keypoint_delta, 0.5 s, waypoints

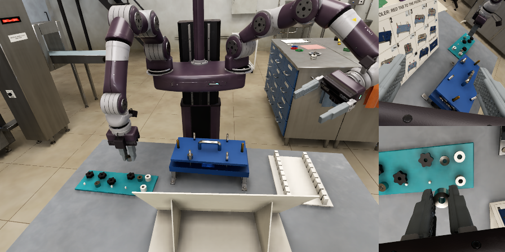R -242 491 608, -1 100 10, 100 1 -7, 21. L 328 278 542, -89 40 -20, -34 -29 90, 94. Base. Camera 651, -2 52 85, 100 4 0

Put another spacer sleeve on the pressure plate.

R618436540522500501481499504 L500500500 B500500500
